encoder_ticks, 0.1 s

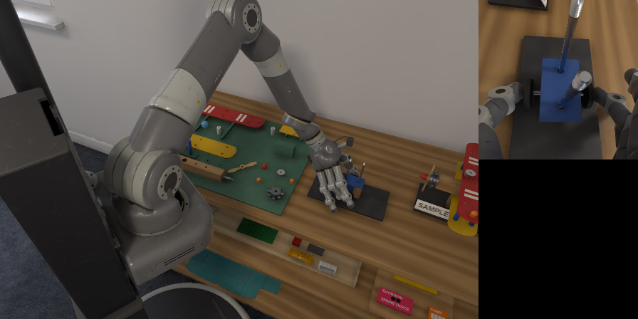R joints -28 57 -18 101 -72 39 -144, 663 -45 805, 30 -63 -72, -88 -47 4, 91, tips 0 -58 176, 30 95 176, 0 56 178, -30 95 176. Torso joints 772. Base. Camera -50 -518 1636, 40 63 -67, 84 -55 -2
1727,2696,1846,3199,1231,2489,405,91,0,-58,176,30,95,176,0,56,178,-30,95,176,772,0,0,2048

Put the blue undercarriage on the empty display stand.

1721,2686,1848,3206,1234,2496,401,90,0,-57,176,30,95,176,0,55,178,-30,95,176,773,0,0,2048
